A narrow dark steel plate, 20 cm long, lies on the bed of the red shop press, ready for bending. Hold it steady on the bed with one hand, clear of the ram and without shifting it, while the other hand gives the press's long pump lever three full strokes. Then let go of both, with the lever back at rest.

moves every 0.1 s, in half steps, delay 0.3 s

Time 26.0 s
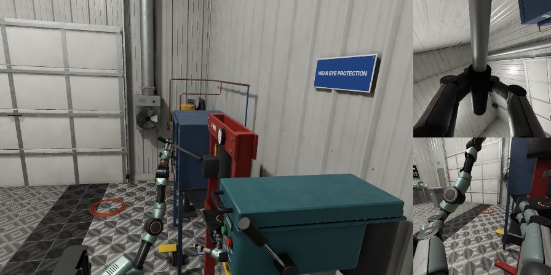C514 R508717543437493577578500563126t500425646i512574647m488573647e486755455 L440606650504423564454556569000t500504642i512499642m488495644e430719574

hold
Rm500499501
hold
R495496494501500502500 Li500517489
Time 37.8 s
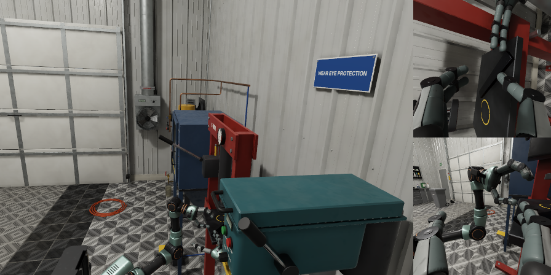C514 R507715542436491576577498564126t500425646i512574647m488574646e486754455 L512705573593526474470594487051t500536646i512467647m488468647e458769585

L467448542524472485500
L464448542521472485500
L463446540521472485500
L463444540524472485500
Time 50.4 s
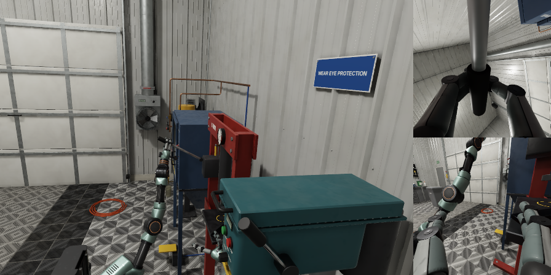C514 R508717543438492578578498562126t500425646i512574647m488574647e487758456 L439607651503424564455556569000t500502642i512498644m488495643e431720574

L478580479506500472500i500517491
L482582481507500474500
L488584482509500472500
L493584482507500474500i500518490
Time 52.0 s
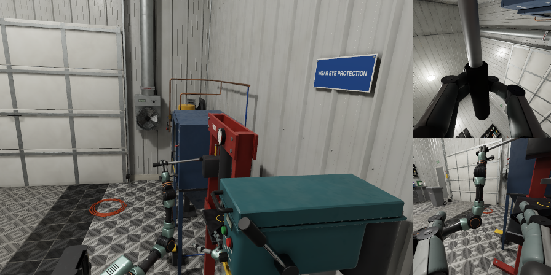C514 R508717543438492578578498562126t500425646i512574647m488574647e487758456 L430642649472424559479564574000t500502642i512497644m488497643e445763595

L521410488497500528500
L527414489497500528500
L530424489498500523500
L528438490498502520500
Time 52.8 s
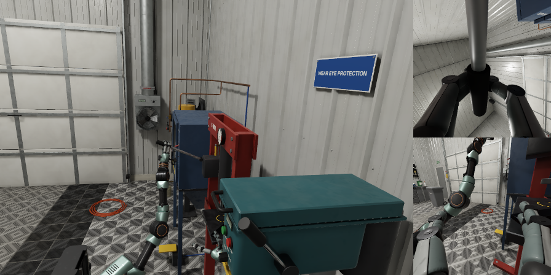C514 R508717543438492578578498562126t500425646i512574647m488574646e487758456 L437609650501423564457557570000t500502642i512499644m488496643e435725577

L496510483502502493500
L486526480504502489500
Rm500498501 L482538478506500485500
L478554479506500479500
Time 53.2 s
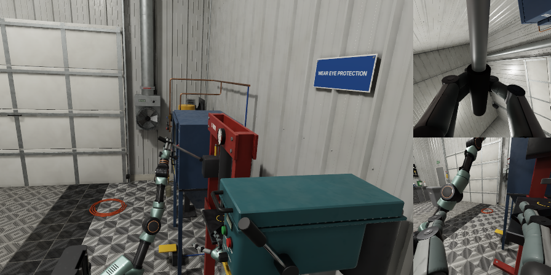C514 R508717543438492578578498562126t500425646i512574647m488574646e487758456 L439606651504424564454556569000t500502642i512499644m488496643e428718573

L475570479505500475500
L478578479507500474500
L484580480507500474500
Rm500499500 L488582482506500472500t500478486
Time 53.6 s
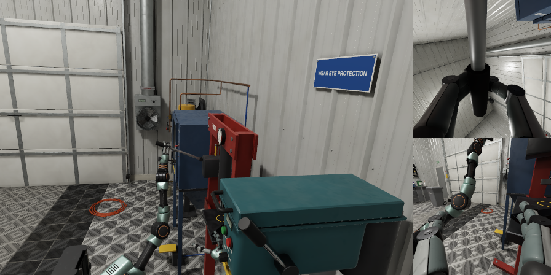C514 R508717543438492578578498562126t500425646i512574647m488574647e487758456 L435614650497422563460559570000t500502642i512499644m488496643e440732580

L493586482506498472500
L499580483507498474500
L502570483508498478500
L503552482506498485500
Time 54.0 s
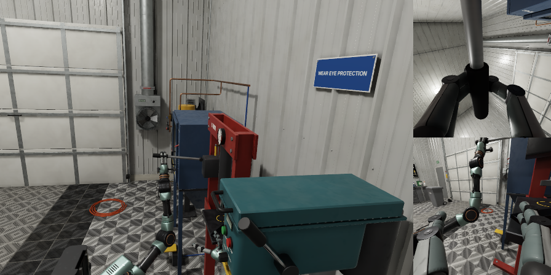C514 R508717543438492578578498562126t500425646i512574647m488574647e487758456 L431632649482422560472563573000t500502642i512498644m488497643e446753591

L503532482502498490500
L500510482
L499494483500500503500
L498472481500500513500
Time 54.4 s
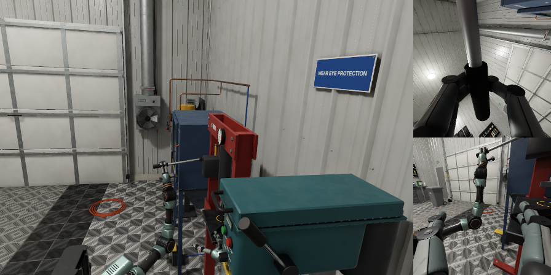C514 R508717543438492578578498562126t500425646i512574647m488573647e487758456 L430647649469424557483564575000t500502642i512497644m488497642e443768597

L496446483498498520500
L499426483496498524500
L502416483496500527500i500520489
L509412485497500528500
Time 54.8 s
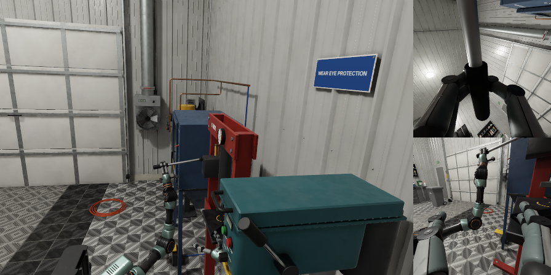C514 R508717543438492578578498562126t500425646i512574647m488574647e487758456 L430646649469424558482564575000t500502642i512497645m488497643e444766596

L514412486497500528500
L521412488496500527500
L527416489497500525500
Rm500500501 L530422489497500525500i500518490m500513493
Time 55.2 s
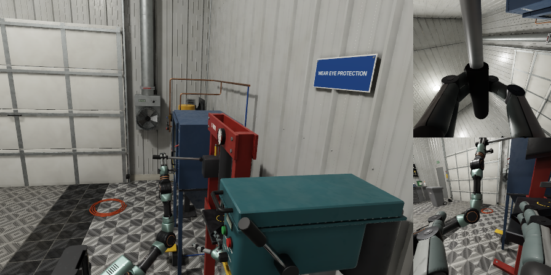C514 R508717543438492578578498562126t500425646i512574647m488574647e487758456 L431630649482422560471563572000t500502642i512498644m488497643e446750589

L530434489496502521500
L527446489498502517500
Rm500499500 L521458488499500511500
L516472485501500507500
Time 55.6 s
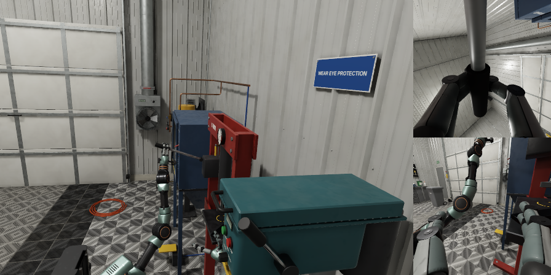C514 R508717543438492578578498562126t500425646i512574647m488574647e487758456 L436613650497422563459558570000t500502642i512499644m488497643e439730579

L510484481
hold
Rm500499500
hold
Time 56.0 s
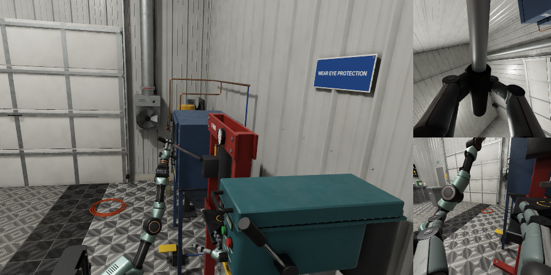C514 R508717543438492578578498562126t500425646i512574647m488574647e487758456 L439606651504424564454556569000t500502642i512499644m488497643e427718573

R499500496
R499494493503500503500
R496484488507500505500 Lt500486492i500510495m500509496
R490472478508500506500 Lt500498499i500502499m500502499
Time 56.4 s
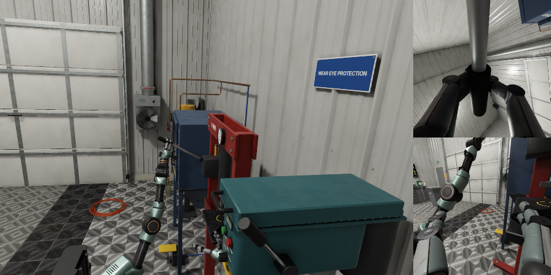C514 R508717543438492578578498562126t500425646i512574647m488574647e487758456 L440605651505423564453555569000t500502642i512499644m488497643e427717573

R479460468507500505500 Lt500501500i500499500m500499500
R470450457505498503500m500501500 Lt500502500i500498500m500498500
R459440453504498502500 Lt500502499i500496500m500496500
R451434452503500500500 L503494487t500504499i500490500m500493500
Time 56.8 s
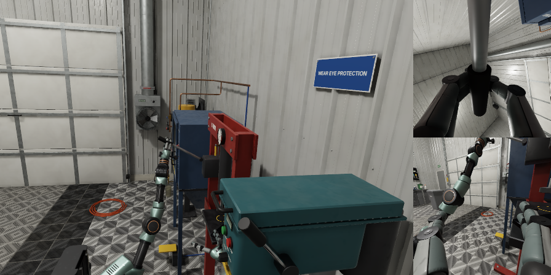C514 R507713541438487578579498562126t500425646i512574647m488573647e488762456 L440605651505423564453555569000t500504643i512499644m488496643e427717573

R444434453503500500500 Lt500515500i500481501m500481501
R443436459 Lt500527500i500474502m500469501
R452446467 Lt500538499i500470502m500464501
R464460478 Lt500524501i500476501m500478501
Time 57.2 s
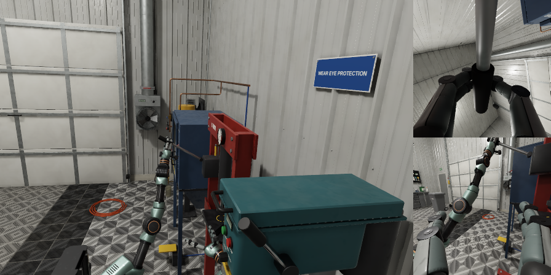C514 R498700532438485577578497562126t500425646i512574647m488575647e490767455 L441605649505423564454555570004t500512644i512492644m488490644e427717572

R477476485 L496502498t500510501m500492501
R491488492 L493512495500500497500t500499502
L495522484t500498501
L497530474
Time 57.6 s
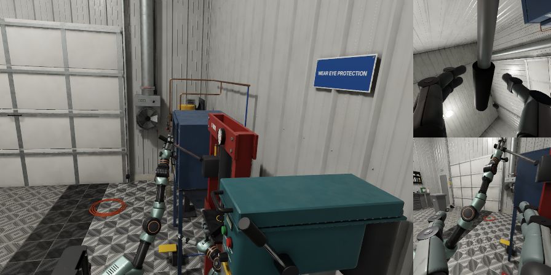C514 R489690526438485577578497562126t500425646i512574647m488575647e490765455 L440604649505423564454555570070t500546644i512461647m488456646e427717572

L497534464
L494544458
L495552450
L493562441
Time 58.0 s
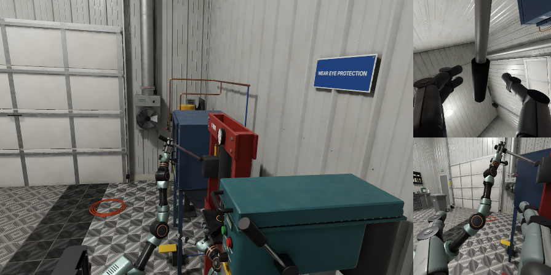C514 R489689525438484577578497562126t500425646i512574647m488575647e490764455 L440610646504423564454555570070t500544646i512457646m488457647e438726576

L492564439
L492562442
R496498498 L494554448
L495538463
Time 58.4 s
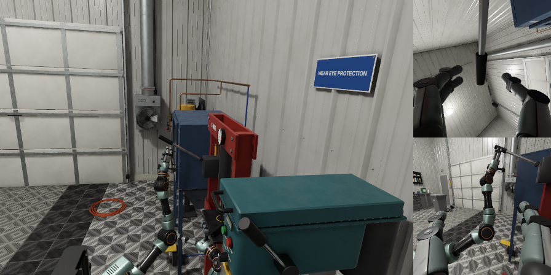C514 R489689525438485577578497562126t500425646i512574647m488575647e490765455 L439623635504423564454555570070t500544646i512457646m488457647e449742582

L497524474
hold
L496500495
hold
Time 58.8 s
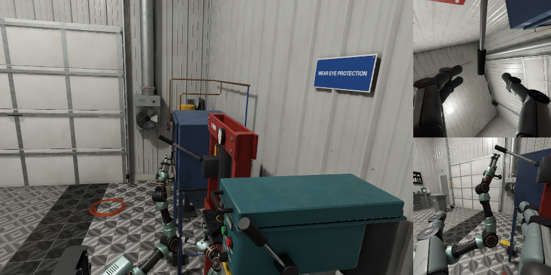C514 R488689525438485577578497562126t500425646i512574647m488575647e490765455 L439634626504423564454555570070t500544646i512457646m488457647e452755586

hold
hold
hold
hold
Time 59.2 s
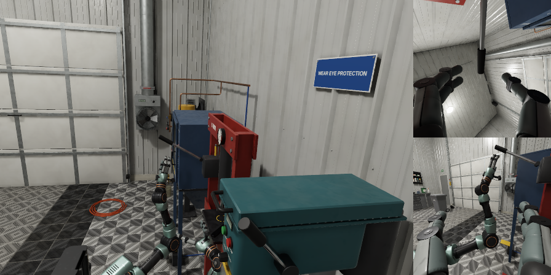C514 R488689525438484577578497562126t500425646i512574647m488575647e490765455 L439634625504423564454555570070t500544646i512457646m488457647e452756587

hold
hold
hold
hold
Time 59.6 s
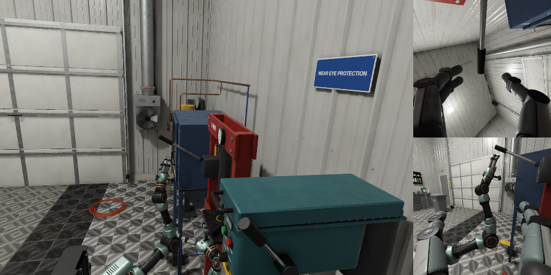C514 R488689525438484577578497562126t500425646i512574647m488575647e489765455 L439634625504423564454555570070t500544646i512457646m488457647e452756587

done
